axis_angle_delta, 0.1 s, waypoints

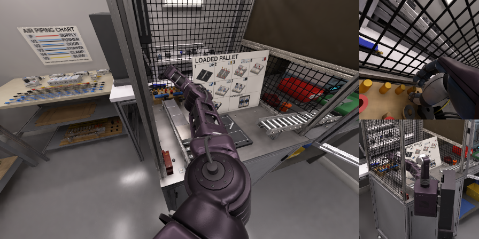R 475 -720 59, 6 -27 -96, 19 -94 27, 20, tips 13 23 104, 20 56 106, 6 56 105, -9 34 55, -18 33 50. Base. Head -60 43. Camera 92 -76 449, 36 -63 -68, -87 -50 0

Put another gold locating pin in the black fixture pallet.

position: 0.0 0.1 -0.5; rotation: -0.19 -0.09 0.98 0.6; gripper: 2.1; thumb: 0.0 0.1 0.1; index: 0.0 0.1 0.0; middle: 0.0 0.0 0.0; ring: 0.0 0.0 0.0; little: 0.1 0.0 -0.1
base: 0.0 0.0 0.0
head: 0.4 0.0
